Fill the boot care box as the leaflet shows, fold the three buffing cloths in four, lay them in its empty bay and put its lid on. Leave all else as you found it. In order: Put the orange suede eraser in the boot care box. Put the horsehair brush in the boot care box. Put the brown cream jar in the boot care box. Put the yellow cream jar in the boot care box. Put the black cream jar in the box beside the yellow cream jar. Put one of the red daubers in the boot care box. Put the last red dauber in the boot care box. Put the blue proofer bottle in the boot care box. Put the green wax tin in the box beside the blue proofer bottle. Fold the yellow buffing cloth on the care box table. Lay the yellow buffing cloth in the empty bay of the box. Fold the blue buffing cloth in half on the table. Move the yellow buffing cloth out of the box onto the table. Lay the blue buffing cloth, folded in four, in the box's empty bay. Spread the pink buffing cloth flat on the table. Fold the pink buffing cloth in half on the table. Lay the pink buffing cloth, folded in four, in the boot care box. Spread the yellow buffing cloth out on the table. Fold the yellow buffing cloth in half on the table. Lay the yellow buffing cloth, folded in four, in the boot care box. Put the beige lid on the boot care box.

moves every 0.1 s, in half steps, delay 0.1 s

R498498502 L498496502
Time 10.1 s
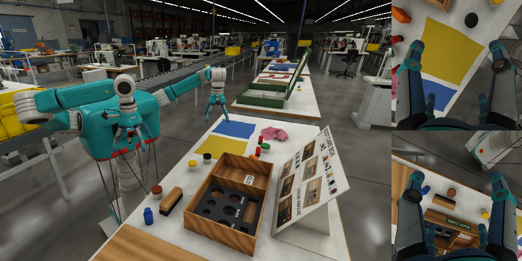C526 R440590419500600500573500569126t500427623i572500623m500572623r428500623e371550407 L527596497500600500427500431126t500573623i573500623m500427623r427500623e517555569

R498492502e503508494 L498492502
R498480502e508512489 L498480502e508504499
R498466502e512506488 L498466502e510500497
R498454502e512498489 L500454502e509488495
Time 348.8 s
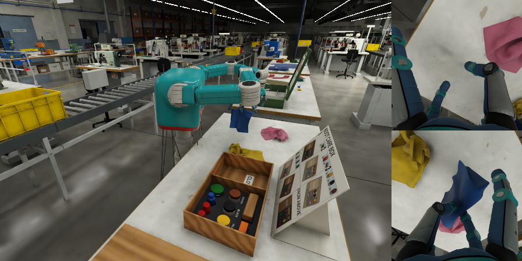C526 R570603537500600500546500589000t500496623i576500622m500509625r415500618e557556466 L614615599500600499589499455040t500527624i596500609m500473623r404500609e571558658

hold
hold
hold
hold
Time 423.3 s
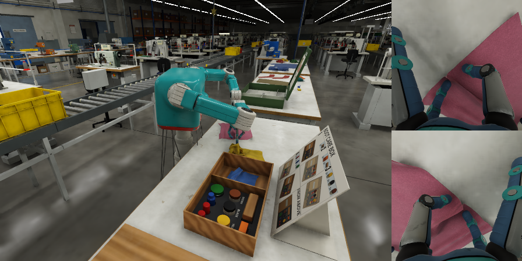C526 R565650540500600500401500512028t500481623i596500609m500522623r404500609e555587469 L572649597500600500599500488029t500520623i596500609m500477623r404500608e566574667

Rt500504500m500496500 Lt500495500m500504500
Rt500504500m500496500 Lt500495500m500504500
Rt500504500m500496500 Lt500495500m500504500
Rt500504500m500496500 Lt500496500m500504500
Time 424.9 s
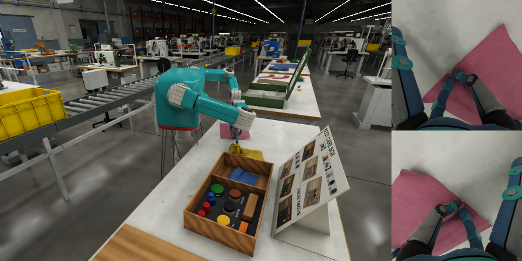C526 R565649540500600500401500512000t500497624i595500609m500510624r404500609e555587469 L572648597500600500599500488001t500503624i595500610m500489624r404500609e566574667

Ri495500504r506500505 Li495500504m500521488r506500505
Rt500514491i495500504r506500504 Li495500504r505500504
Ri495500504r505500504 Li495500504r505500504
Ri494500504m500480488r506500504 Li494500504r505500504
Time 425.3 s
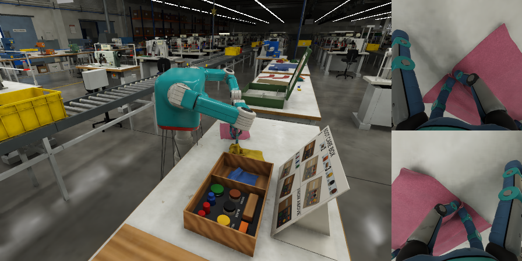C526 R565649540500600500401500512000t500497624i589500614m500510624r411500615e555587469 L572649597500600500599500488001t500503624i589500614m500489624r410500614e566574667

Ri494500504r506500504 Li494500504r506500504
Ri494500504 Li494500504r503500502
Ri494500503r504500503 Li494500503r502500501
Rr504500502 Li495500503r502500501
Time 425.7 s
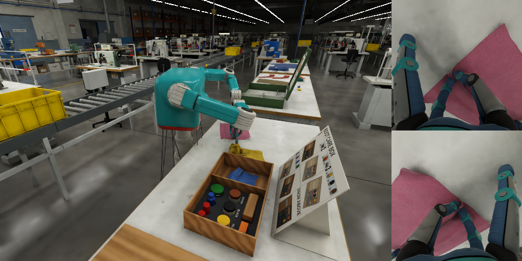C526 R565649540500600500401500512000t500497624i583500618m500510624r416500618e555587469 L572649597500600500599500488001t500503624i583500618m500489624r415500618e566574667

R498500500r502500501 L500500500r503500502
R500494500i496500502r500500499 L500494500i496500502r504500502
R500484500i496500502r501500501 L502484500i498500501
R502472500r503500501 L502474498498500498500r502500501
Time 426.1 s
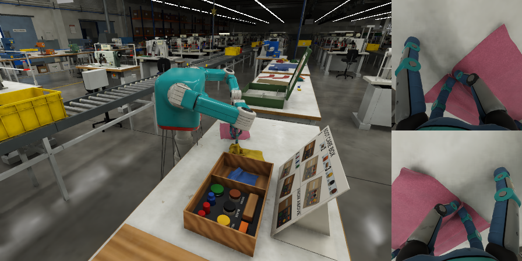C526 R565648540500600500401500512000t500497624i577500621m500510624r419500619e555586469 L572647597500600500599500488001t500503624i578500621m500489624r419500620e566573667

R504464501 L502466498i499500500r502500501
R506458499r501500500 L506460499r503500501
R508456497498500500500r502500501 L510456497i498500500r502500501e502470502
R512456498r503500501 L514456498i498500501r502500501e502470500
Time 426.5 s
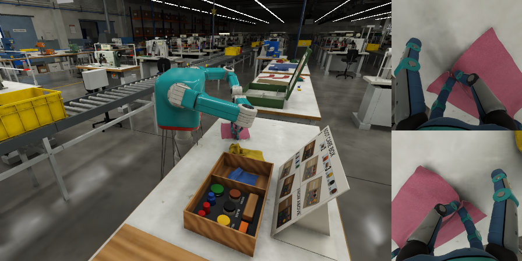C526 R566641540500600500401500512000t500497624i576500622m500510624r422500621e556583469 L573641597501600500599499488001t500503624i577500621m500489624r422500621e566570668

R518456499 L520456499r503500501e503470496
R525452497 L527452498r502500501
R531450496 L531448496
R535448497 L535448495r501500500
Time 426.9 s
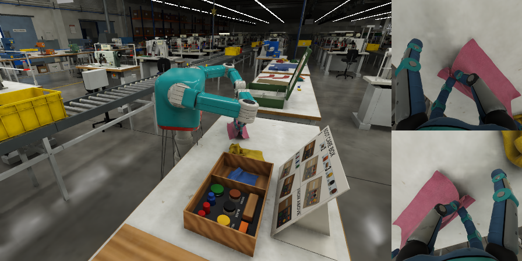C526 R572630539500600500401500512000t500497624i576500622m500510624r425500622e558576469 L579630596501600500599499488001t500503624i575500622m500489624r424500622e566562667

R537448495 L539448495r501500500
R541446494 L541448496
R545452494 L543454496
R549460495 L549462495
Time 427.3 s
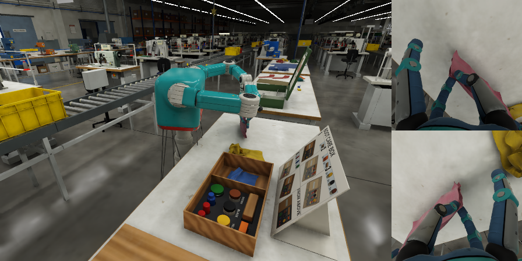C526 R580621538500600500401500512000t500497624i576500622m500510624r425500622e558571469 L587620595501600500599499488001t500503624i575500622m500489624r425500622e567558666

R553472493 L553472495
R557482494 L557482494
R555490494 L555490494
R549496495500500500500 L549496495
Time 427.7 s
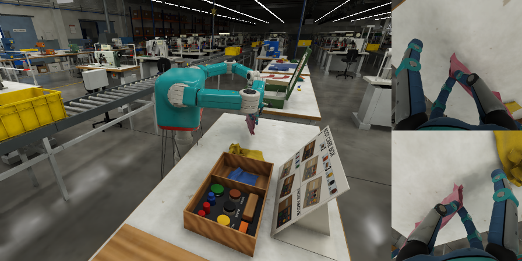C526 R594616536500600500401500512000t500497624i576500622m500510624r425500622e560567473 L601616594500600500599500488001t500503624i575500622m500489624r425500622e570557660

R541498496 L541498496
R533498496 L533498496
R525498497 L525498497
R516498498 L516496498
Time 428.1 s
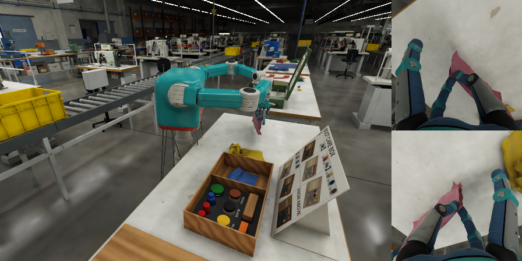C526 R602616535500600500401500512000t500497624i576500622m500510624r425500622e560566477 L609616593501600500599499488001t500503624i575500622m500489624r425500622e572557656

R510498499 L508496499
hold
hold
L498498500
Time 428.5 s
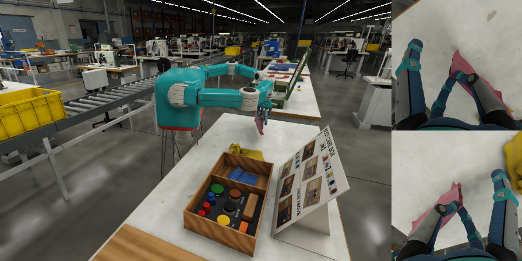C526 R604616535500600499401500512000t500497624i576500622m500510624r425500622e560566478 L610616593501600500599499488001t500503624i575500622m500489624r425500622e572558655

L498498500500498500500
hold
hold
hold
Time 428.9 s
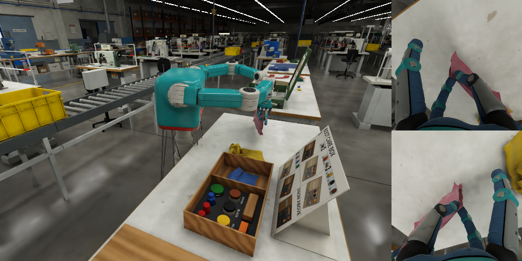C526 R603616535500600500401500512000t500497624i576500622m500510624r425500622e560566478 L610616593501600500599499489001t500503624i575500622m500489624r425500622e572558655

hold
hold
hold
hold
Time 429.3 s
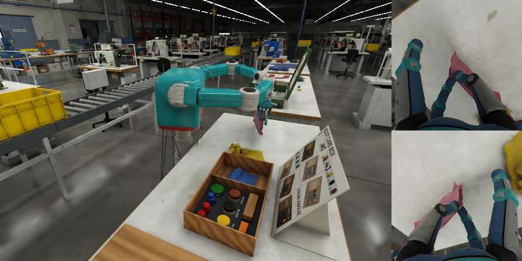C526 R603616535500600500401500512000t500497624i576500622m500510624r425500622e560566478 L610616593501600500599499489001t500503624i575500622m500489624r425500622e572558655

hold
hold
hold
R496502499500500498500 L498502502500500498500
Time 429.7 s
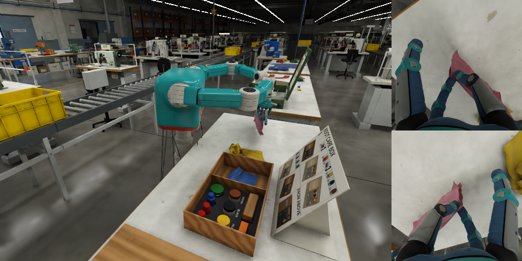C526 R603616535500600500401500512000t500497624i576500622m500510624r425500622e560566478 L610616593501600500599499489001t500503624i575500622m500489624r425500622e572558655

R494508499501500496500 L496508501499502496500
R492516501499500492500 L494518501499502492500
R490522503500500488500 L490522501499500490500
R480524501500500488500 L480524501498500488500
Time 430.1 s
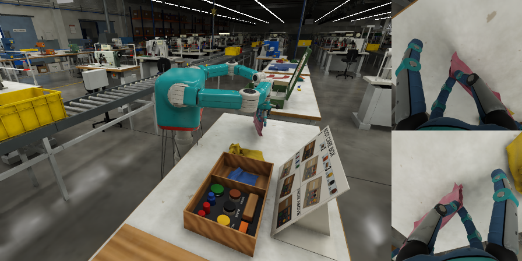C526 R602620536506600500401506512000t500497624i576500622m500510624r425500622e560568475 L609620593506600499599494488001t500503624i575500622m500489624r425500622e571559657

R471522502498500486500 L469524502498500488500
R463520505498500486500 L463520503498500486500
R459518504498500488500e495504479 L459518504498500488500
R461516503500500488500 L459516504500500488500
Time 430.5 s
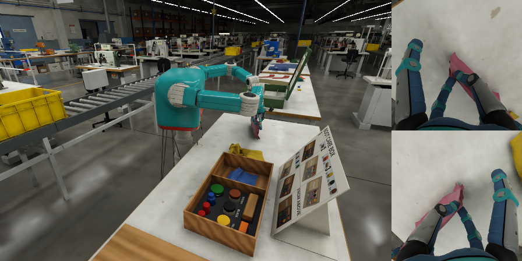C526 R596624536515599498402515512000t500497624i576500622m500510624r425500622e559570472 L604624593515599498598485488001t500503624i575500622m500489624r425500622e570561661

R461516505500500488500 L459516504500500488500t500485491
R461520505499502490500 L461518505499500490500
R461520505499500492500 L463522505499500492500e492508515
R463522505499500494500 L463522505499500494500e495504509
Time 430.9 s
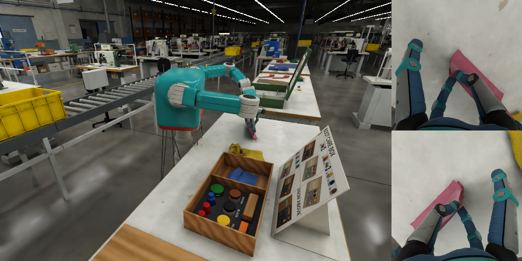C526 R588629537523597498403523512000t500497624i576500622m500510624r425500622e558572469 L595629594523597497597477488001t500504624i575500622m500489624r425500622e567562665

R463522505499500494500 L463522503499500494500e494512511
R463524505499500494500 L463524505499500492500e495518507
R467518506499500492500 L467520504499500492500
R469522504499500494500 L469522504499500494500
